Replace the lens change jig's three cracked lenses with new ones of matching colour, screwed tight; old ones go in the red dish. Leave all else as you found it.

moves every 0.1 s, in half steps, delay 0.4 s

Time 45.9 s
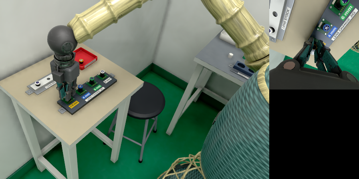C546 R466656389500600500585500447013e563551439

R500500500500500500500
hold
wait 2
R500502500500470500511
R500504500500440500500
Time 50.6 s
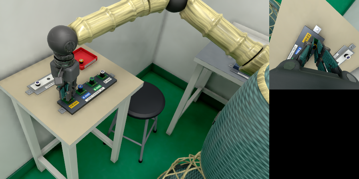C546 R466656389500600500414500551014e559582462

R500500500500604500500
R500500500500604500500
R500500500500602500500
R500500500500602500500
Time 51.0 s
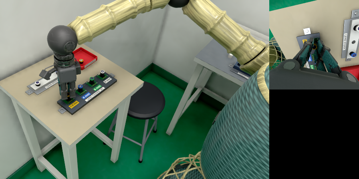C546 R466656389500600500475500597014e560576459

R500500500500604500500
R500500500499602499500
R500500500499602499500
R500500500500602500500
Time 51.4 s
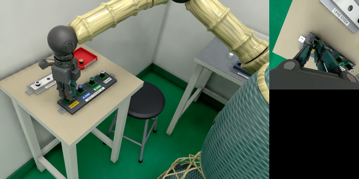C546 R466656389500600500550500586014e561569455

R500500500501604499500
R500502500501604499500
R500502500500602500500
R500502500500588500500
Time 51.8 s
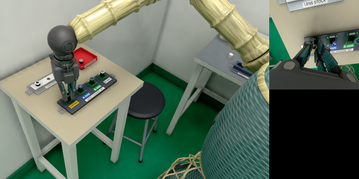C546 R466656389500600500596501526014e562561450

R500502500501568499500
R500502500501538499500
R500502500500514500500
hold
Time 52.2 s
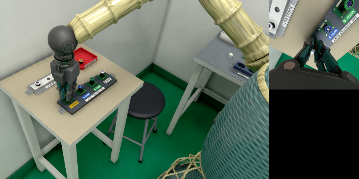C546 R466656389499600500589500455014e563553442

hold
R500500500500500500500
hold
hold
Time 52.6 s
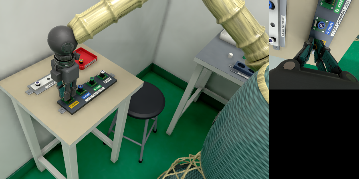C546 R466656389500600500580500439014e563551439

hold
R500500500500470500511
R500500500500438500500
R500500500500418500500
R500500500500404500500
R499500499500398500500
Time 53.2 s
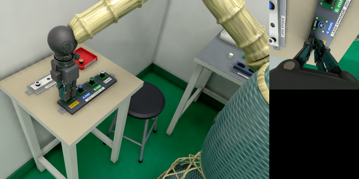C546 R466656389500600500584500446018e563552440

R500500500500398500500
R500500500500396500500
R500500500500396500500
R500500500500398500500
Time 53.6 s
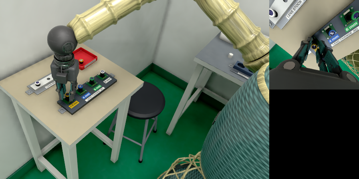C546 R465656389500600500598500522025e562560449

R501500499500398500500
R501500499500396500500
R500500500500396500500
R500500500500398500500
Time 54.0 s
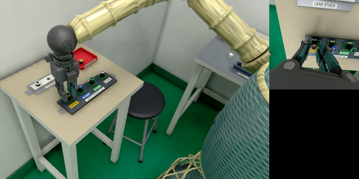C546 R465656389500600500562500579025e561569455

R499500499500398500500
R501500499501396501500
R501500499499396501500
R500500500500396500500
